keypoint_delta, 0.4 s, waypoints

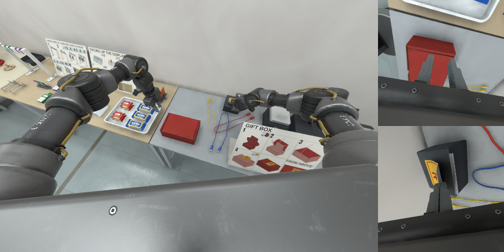R 320 670 594, 15 74 65, -24 67 -70, 0. L -191 612 501, 14 99 -2, 31 -3 95, 29. Base. Camera 796, 0 86 52, 100 0 0

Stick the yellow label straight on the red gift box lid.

R496444509500503496497508489 L500500500 B500500500
